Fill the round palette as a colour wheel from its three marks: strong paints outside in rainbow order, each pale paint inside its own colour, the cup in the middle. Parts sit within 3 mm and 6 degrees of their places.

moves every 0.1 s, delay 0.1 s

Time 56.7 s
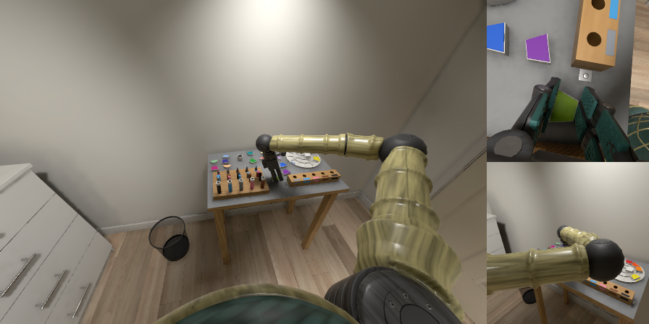C538 R548656414538593501503500400034e629577357

R523468513501526500500e507495494
R532476517501536499500e507499494
R536485519501541498500e507500494
R536489520501541498500e506502495
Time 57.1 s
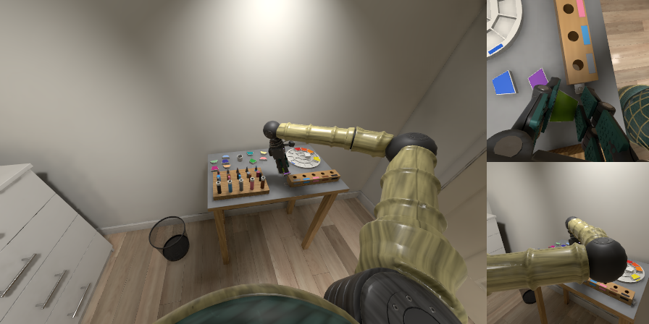C538 R558644419535593489466501406034e632575354

R535493520502541498500
R535497520502541497500
R534499521501541497500
R534501522501541498500
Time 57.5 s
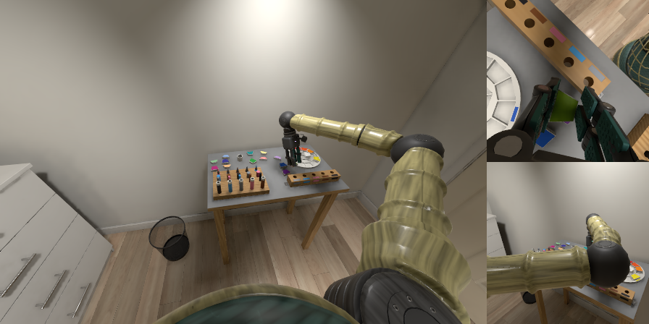C538 R573641428524593471417504444034e635575352

R534503522501541498500e504506497
R535504522501541497500
R535506522501540497500
R533508522500540497500
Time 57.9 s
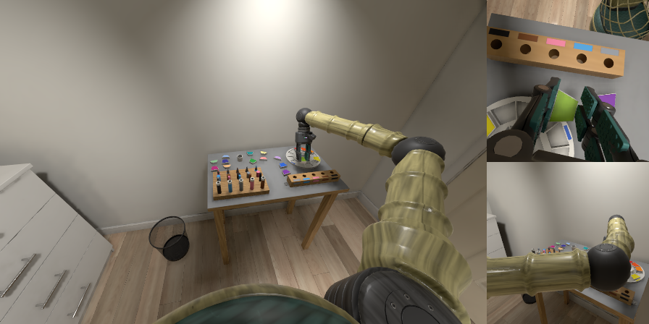C538 R589642437505592462400506504034e636577351

R532510522500539497500
R530511521500537498500e501507499
R525511517500531498500e501509499
R518512512500524498500
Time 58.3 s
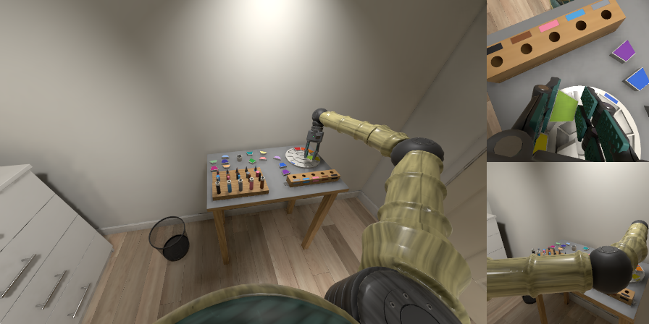C539 R602647447484592464419509558034e634578350

R509510507501515498500
R502507502501507499500
R498501499
hold
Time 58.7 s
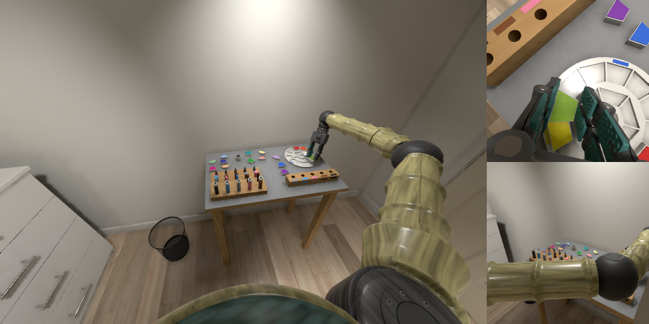C539 R605653449477592468437510577034e631580348

R494496497
hold
hold
R496498497
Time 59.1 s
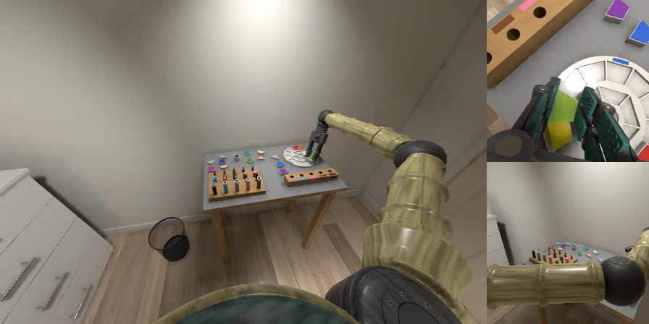C539 R602653448477592469437510577034e628580345

R498498496500501500500
R501498494
R502501494499501500500
R501507496
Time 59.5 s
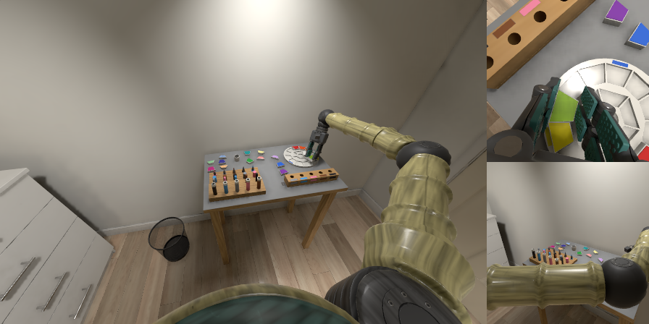C539 R602652447477592470437510577034e630579344

R500511499
R499510500
R498507500
R497503501
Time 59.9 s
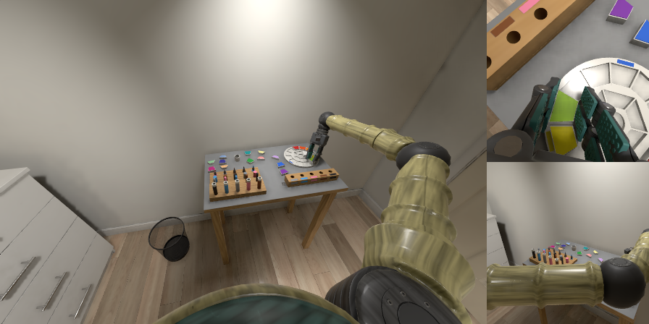C539 R603655446477592469438511578034e631580345

R498502501502500501500
R500504499506500504500
R501505497507500506500
R502505497504500504500
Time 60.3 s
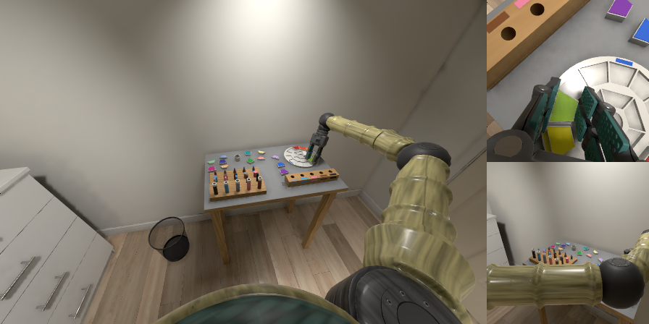C539 R604656447474593473438506578034e633580344

R501505499501500502500
hold
hold
R500499500
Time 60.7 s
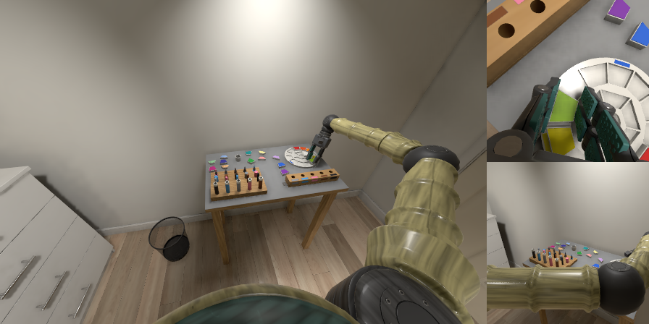C539 R606656448470593476437500578034e637581342

R500493500499500499500
R500488500496500496500
R500488499492500493500
R498492500494500495500
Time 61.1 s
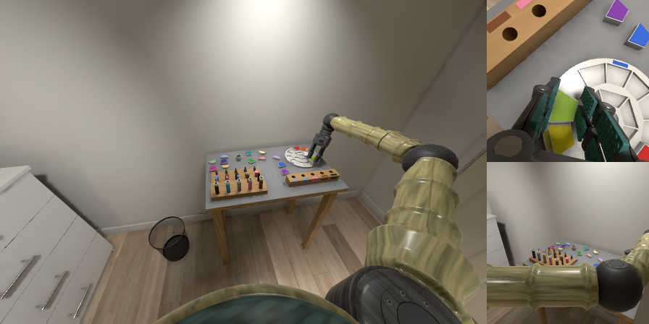C539 R607653448472593474438503578034e637580344

R498497499
hold
hold
hold
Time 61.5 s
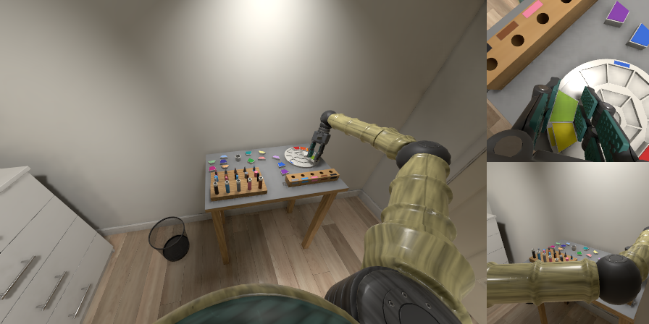C539 R606651448476592469438510578034e633579346

hold
R497499498
R496500497
hold
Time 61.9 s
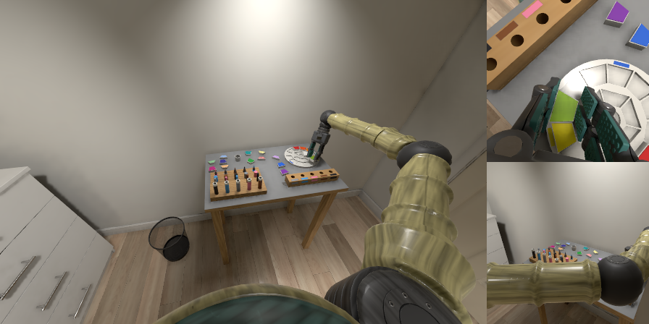C539 R605652447476592470438510578034e633579345

hold
hold
R501501500
R503504501
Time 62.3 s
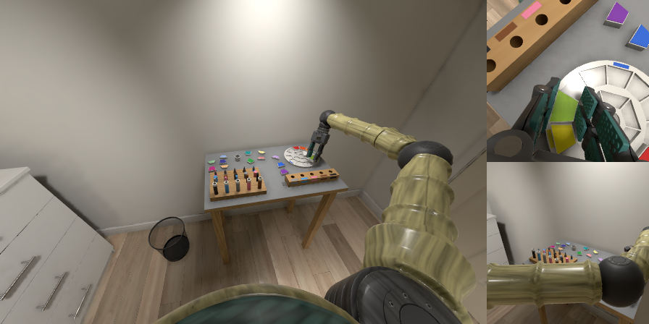C539 R604652447476592470438510578034e633579345

R502508501
R500510500
R499509499e490512509
R499507499
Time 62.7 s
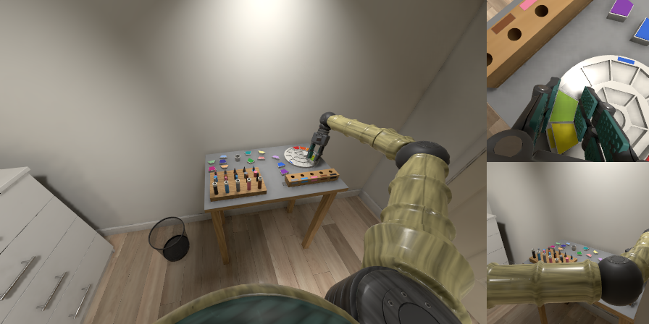C539 R605655448476592469438510578034e632580346

R498505500
R496501501
R497501499503500503500
R500503497507500505500
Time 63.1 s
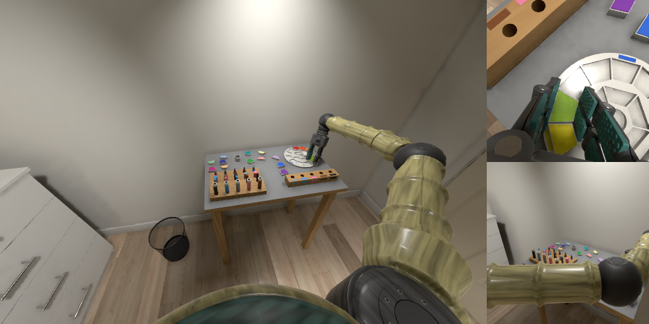C539 R605657448476592470438509578034e631581346

R501503496506500505500
R500502498503500503500
R499502499
R499502499500500500500
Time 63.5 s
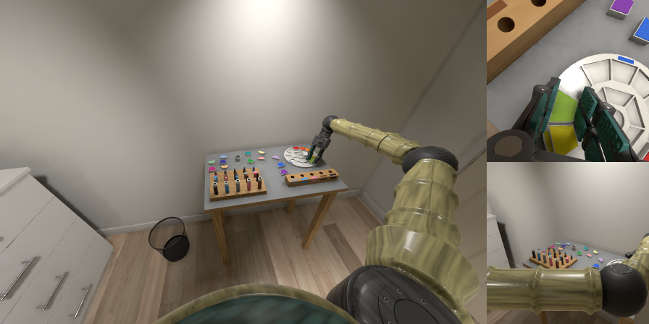C539 R605658448471593477438500578034e636582342

hold
hold
R499502499499500500510
R499502499499500500506
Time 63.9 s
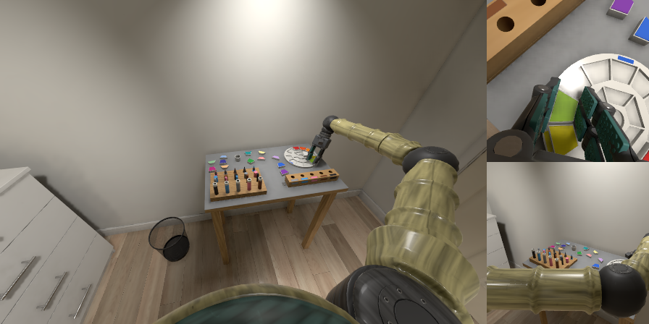C539 R606658448471593477438499578034e636582342

hold
hold
R499496499
R499489499
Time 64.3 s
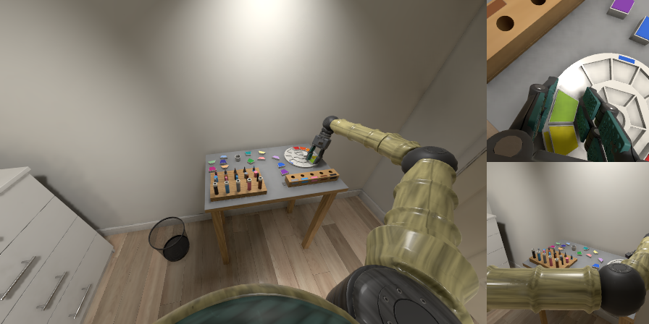C539 R606658448471593477438500578040e636582342

R490483499500495500500
R474480499500487500500
R457481500500479500504
R443485501500472500500
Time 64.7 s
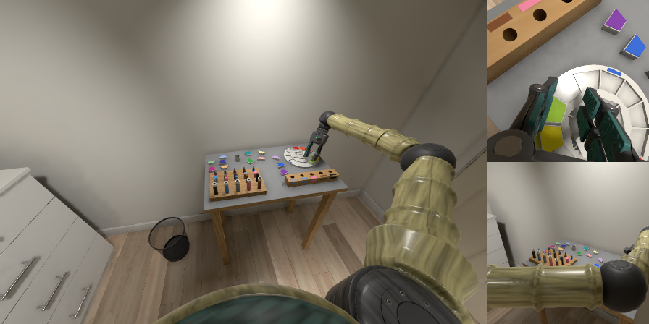C539 R598651448473593473428499570040e633580343

R438489501500469499500e464504533
R436492501500468499500
R438495501500467500500
R438496502499467500500
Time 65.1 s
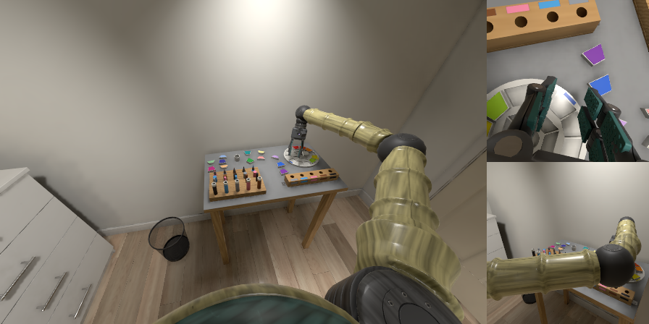C539 R572646448489593465404500530044e620578354

R439498503499468500500e457503527
R440500504500468501500e458505525
R442503504500468501500e458503522
R443504505500468500500e457504520
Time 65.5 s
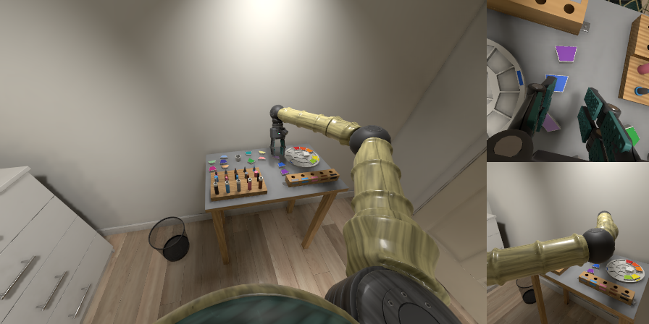C539 R548645451507593463402500480044e605577367

R445506505500469500500
R448509506500470501500
R457511507500473502500
R465512505500477501500e470503509
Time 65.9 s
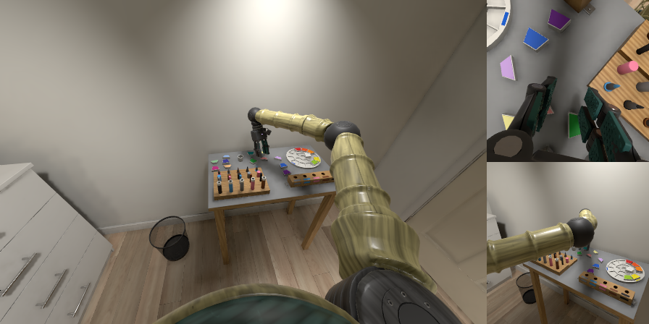C538 R528647455524593470421500439044e590576379

R471510502500484500500e477505506
R481508500501491500500e486504504
R491505500501496500500e496502500
hold
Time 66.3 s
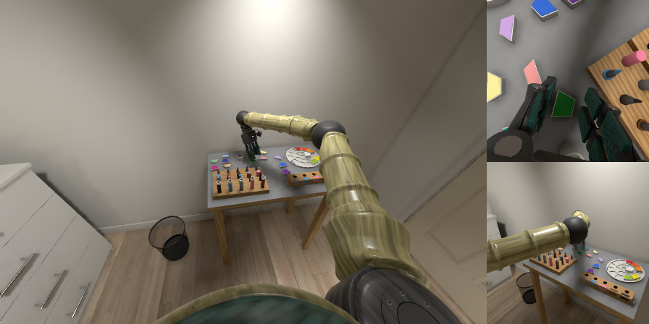C538 R517651456529592476436500423044e579577382

hold
R499500499
hold
hold
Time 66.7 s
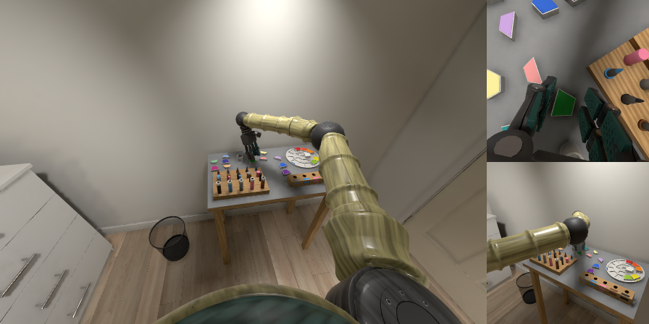C538 R517652456529593476436500423044e578578381

hold
R502499500
R502498500
hold
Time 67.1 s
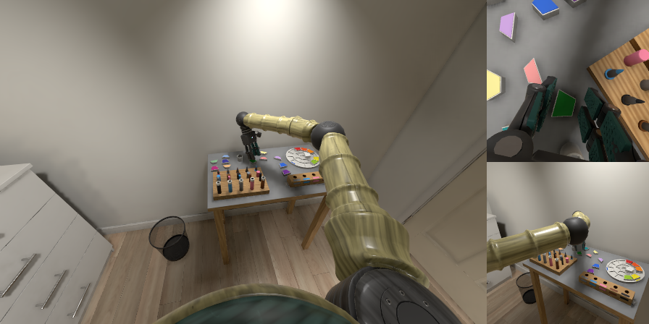C538 R517652456529593476436500423044e578578381

hold
R500500500
hold
R499503499500499500500
R498512498
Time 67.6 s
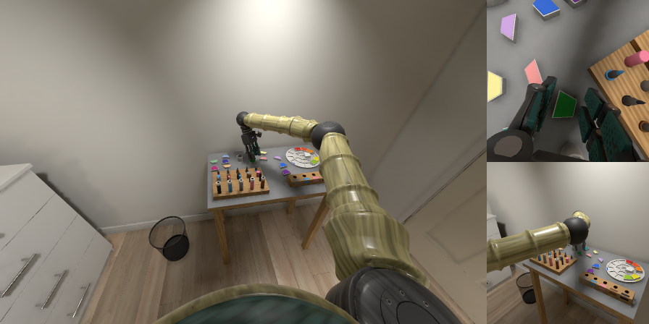C538 R517652456529593476436500423044e578578381

R497517498500498500500
R498515499
R499510499
R500505499
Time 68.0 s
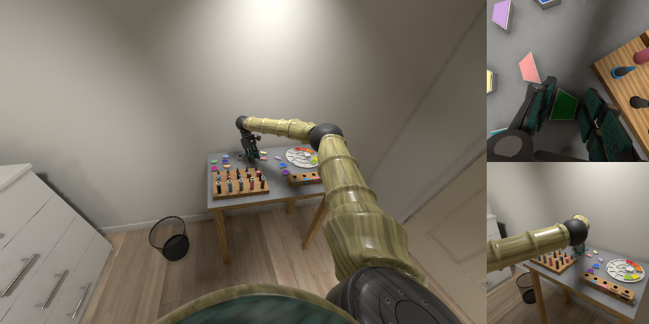C538 R517658456530593476438500422044e577580381

R500502499500500500482
Re502504500
hold
hold
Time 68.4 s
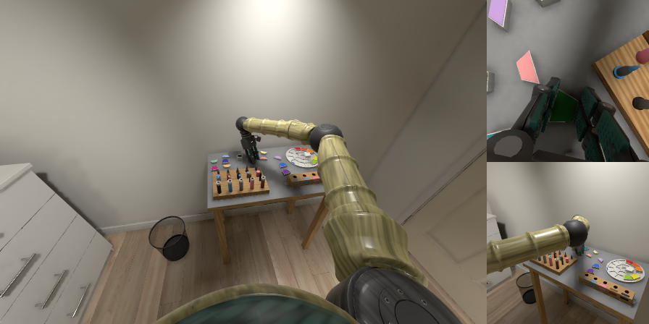C538 R517658456530593476438500422034e577580382

R499496500
R499489500
R506482498501506500500
R521478496501517500500
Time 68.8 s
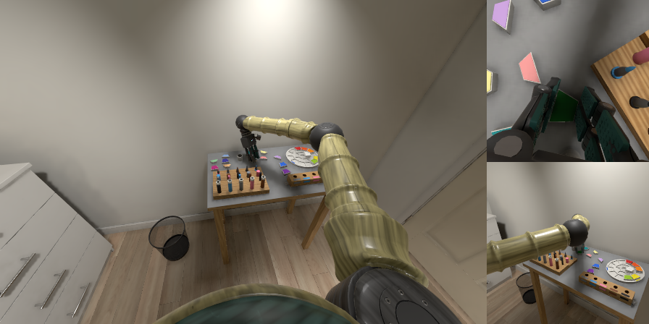C538 R517655456529593476437500422034e578579381

R535480494500528499500e533497490
R545484493500536499500
R550490492500540498500
R551492492500541498500e546500481
